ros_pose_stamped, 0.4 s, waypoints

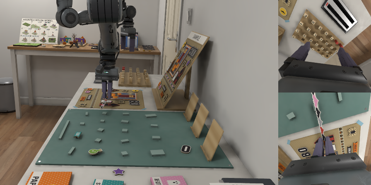R 110 -139 855, 0 0 -100, -82 58 0, 11. L 430 259 993, 0 0 -100, 0 100 0, 94. Base. Camera -387 -1173 1214, 52 81 -29, 85 -53 4
right_pose: {position: {x: 0.1102, y: -0.1387, z: 0.8546}, orientation: {x: 0.460, y: -0.888, z: 0.000, w: 0.001}}
right_gripper: {position: 0.0114}
left_pose: {position: {x: 0.4301, y: 0.2593, z: 0.9926}, orientation: {x: 0.000, y: 1.000, z: 0.000, w: 0.000}}
left_gripper: {position: 0.0940}
base: {forward: 0.0000, left: 0.0000, turn_left: 0.000}

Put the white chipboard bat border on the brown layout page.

right_pose: {position: {x: 0.1289, y: -0.0327, z: 0.8546}, orientation: {x: 0.462, y: -0.887, z: 0.000, w: 0.000}}
right_gripper: {position: 0.0002}
left_pose: {position: {x: 0.4300, y: 0.2595, z: 0.9933}, orientation: {x: 0.000, y: 1.000, z: 0.000, w: 0.000}}
base: {forward: -0.0001, left: 0.0002, turn_left: 0.000}
